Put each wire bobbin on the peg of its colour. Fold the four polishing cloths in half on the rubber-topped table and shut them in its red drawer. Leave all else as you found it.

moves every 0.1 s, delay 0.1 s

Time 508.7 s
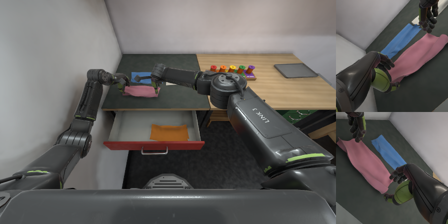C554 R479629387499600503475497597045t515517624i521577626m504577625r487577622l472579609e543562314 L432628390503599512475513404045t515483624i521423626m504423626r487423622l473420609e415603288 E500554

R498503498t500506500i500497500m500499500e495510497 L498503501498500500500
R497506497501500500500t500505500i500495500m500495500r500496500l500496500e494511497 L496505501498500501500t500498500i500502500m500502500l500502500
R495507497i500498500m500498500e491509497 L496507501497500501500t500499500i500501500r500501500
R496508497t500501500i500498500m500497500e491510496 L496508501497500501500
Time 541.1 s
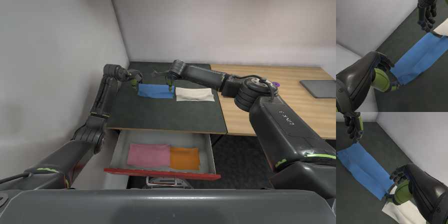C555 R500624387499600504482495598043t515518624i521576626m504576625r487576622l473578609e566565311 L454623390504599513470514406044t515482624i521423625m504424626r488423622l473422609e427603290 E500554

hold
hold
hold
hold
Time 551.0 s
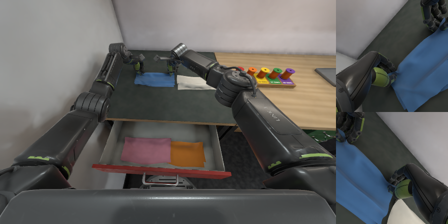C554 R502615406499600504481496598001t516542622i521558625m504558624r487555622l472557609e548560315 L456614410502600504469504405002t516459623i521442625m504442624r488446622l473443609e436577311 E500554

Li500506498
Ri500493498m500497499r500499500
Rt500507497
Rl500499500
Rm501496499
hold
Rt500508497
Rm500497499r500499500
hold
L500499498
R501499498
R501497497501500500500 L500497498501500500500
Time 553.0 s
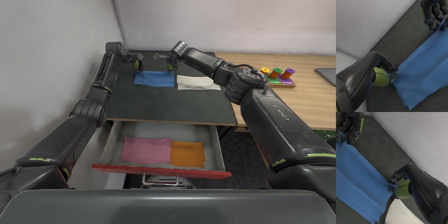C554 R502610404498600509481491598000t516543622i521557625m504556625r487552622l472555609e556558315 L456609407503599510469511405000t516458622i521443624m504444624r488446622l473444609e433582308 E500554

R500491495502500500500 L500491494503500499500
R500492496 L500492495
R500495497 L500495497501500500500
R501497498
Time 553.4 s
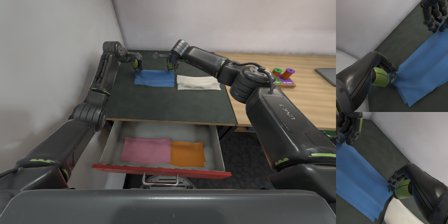C554 R502607402498599511482489598000t516543622i521557625m504556625r487552622l472555609e559557315 L456606406505599513470514406000t516458622i521443624m504444624r488446622l473444609e431585306 E500554

hold
hold
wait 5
L500498498
hold
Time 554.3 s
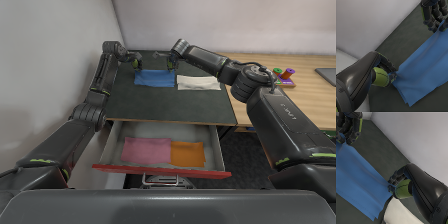C554 R502606402498599511482489598000t515543622i521557625m504556625r487552622l472555609e559557315 L456605406505599514470515406000t516458622i521443624m504444624r488446622l473444609e431586306 E500554

hold
L500498499
R501495499e499499500 L500495499e501494501
R501488499e499492500 L501488499e501487501
R501480499501500500500e499484500 L501480499e501481501
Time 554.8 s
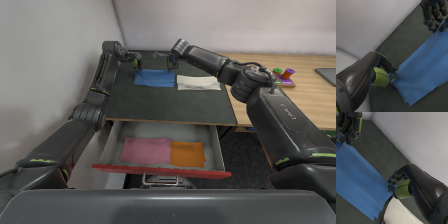C554 R502606402498599511482489598000t515543622i521557625m504556625r487552622l472555609e559557315 L456605405505599514470515406000t516458622i521443624m504444624r488446622l473444609e431586306 E500554

R501475498e499480500 L500475499e501477502
R501474498e499478500 L500474499e501476502
R501477499e498480500 L500477499e501478501
R501480499e497482500 L500480498e501480501
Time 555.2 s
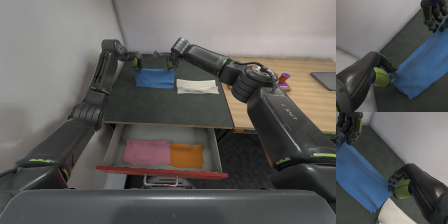C554 R502605402498599512481488598000t515543622i521557625m504556625r487552622l472555609e560556315 L456604406505599514470515406000t516458622i521443624m504444624r488446622l473444609e431585306 E500554

R501481498e497482500 L501480498e501480501
R501480498e498482500 L501480499e501479501
R501480499e497482500 L500481499e501479501
R501480499e497481500 L500480498e501479501
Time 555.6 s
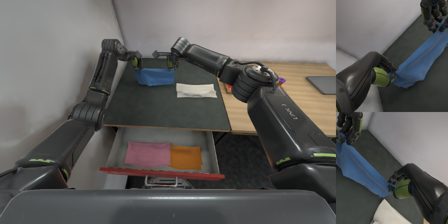C554 R502604402498599512482488598000t515543622i521557625m504556625r487552622l472555609e560556315 L456604405505599514470515406000t516458622i521443624m504444624r488446622l473444609e431585306 E500554

R500480498e497481500 L500479498e501479501
R501481498e498482500 L500480499e501479501
R501486498e497485500 L500486499e501482500
R501493498e497493500 L501493498e502489500
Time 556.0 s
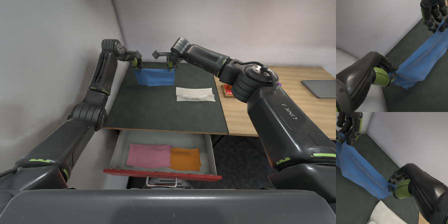C554 R502605402498599512481488598000t515543622i521557625m504556625r487552622l472555609e560556315 L456604405505599514470515406000t516458622i521443624m504444624r488446622l473444609e431585306 E500554

hold
hold
hold
hold
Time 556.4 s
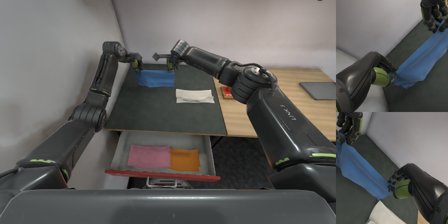C554 R502607401498599512481488598000t515543622i521557625m504556625r487552622l472555609e560558315 L456606405505599514470515406000t516458622i521443624m504444624r488446622l473444609e431586305 E500554

hold
hold
hold
hold
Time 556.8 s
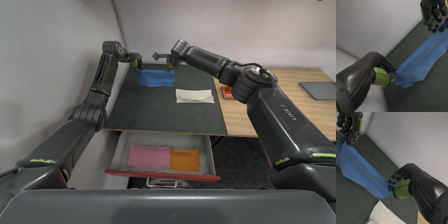C554 R502607402498599512482488598000t515543622i521557625m504556625r487552622l472555609e560557315 L456605405505599514470515406000t516458622i521443624m504444624r488446622l473444609e431586306 E500554

hold
hold
hold
hold
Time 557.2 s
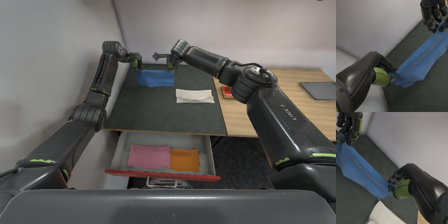C554 R502607402498599512482488598000t515543622i521557625m504556625r487552622l472555609e560557315 L456605405505599514470515406000t516458622i521443624m504444624r488446622l473444609e431586306 E500554

hold
hold
B495500500
B485499499
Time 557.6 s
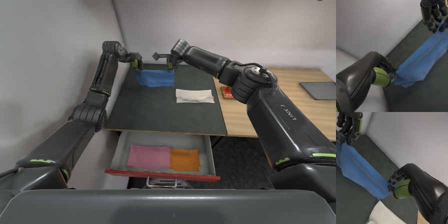C554 R502607402498599512482488598000t515543622i521557625m504556625r487552622l472555609e560557315 L456605405505599514470515406000t516458622i521443624m504444624r488446622l473444609e431586306 E500554

B473498498
B462497497
B452496496
B444496495
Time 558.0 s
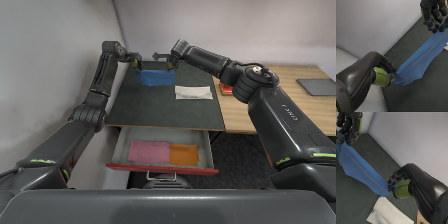C555 R502607400498599511482488598000t515543622i521557625m504556625r487552622l472555609e561557313 L456606404505599514470515406000t516458622i521443624m504444624r488446622l473444609e430586303 E500554

B440495495
B438495495
B438495495
B441496495
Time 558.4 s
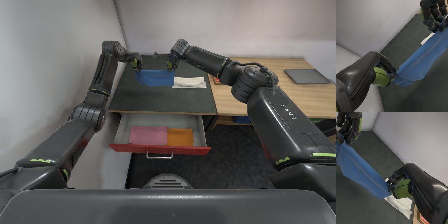C554 R502606401498599512481488598000t515543622i521557625m504556625r487552622l472555609e561557311 L456605405505599514470515406000t516458622i521443624m504444624r488446622l473444609e431586302 E500554

B447496496
B454497497
B463497497
B474498498
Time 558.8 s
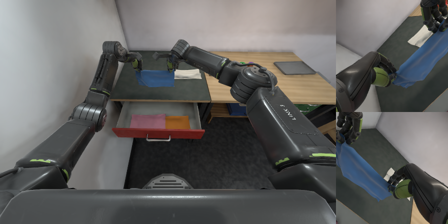C554 R502606402498599512482488598000t515543622i521557625m504556625r487552622l472555609e559558316 L456605406505599514470515406000t516458622i521443624m504444624r488446622l473444609e431586307 E500554

B487499499
hold
hold
hold
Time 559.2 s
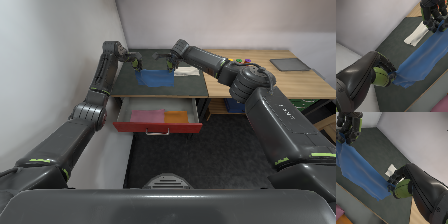C554 R502606403498599512482488598000t515543622i521557625m504556625r487552622l472555609e559558316 L456605406505599514470515406000t516458622i521443624m504444624r488446622l473444609e431585307 E500554

hold
hold
hold
hold
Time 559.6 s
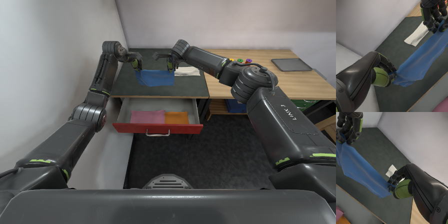C555 R502607401498599512481488598000t515543622i521557625m504556625r487552622l472555609e560557314 L456606405505599514470515406000t516458622i521443624m504444624r488446622l473444609e431586305 E500554

hold
hold
hold
hold
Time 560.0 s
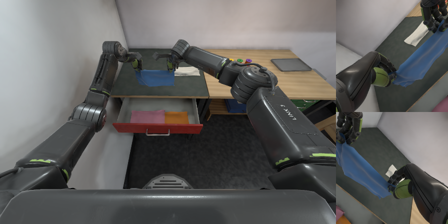C554 R502607402498599512481488598000t515543622i521557625m504556625r487552622l472555609e560557315 L456606405505599514470515406000t516458622i521443624m504444624r488446622l473444609e431586305 E500554

hold
hold
hold
hold
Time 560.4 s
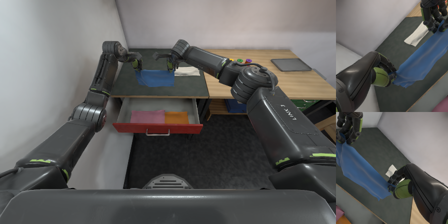C554 R502606402498599512482488598000t515543622i521557625m504556625r487552622l472555609e560557315 L456605405505599514470515406000t516458622i521443624m504444624r488446622l473444609e431586306 E500554

hold
hold
hold
hold
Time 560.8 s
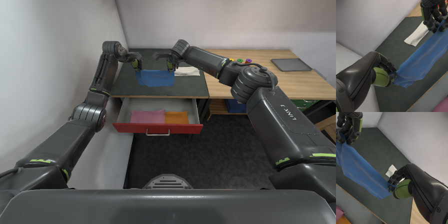C554 R502606401498599512482488598000t515543622i521557625m504556625r487552622l472555609e560557315 L456605405505599514470515406000t516458622i521443624m504444624r488446622l473444609e431586305 E500554

hold
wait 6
Le506500501
Le511501501
Le513501501
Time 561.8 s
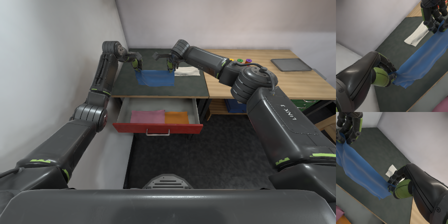C554 R502606402498599512482488598000t515543622i521557625m504556625r487552622l472555609e560557315 L456605405505599514470515406000t516458622i521443624m504444624r488446622l473444609e432586306 E500554

hold
hold
hold
hold
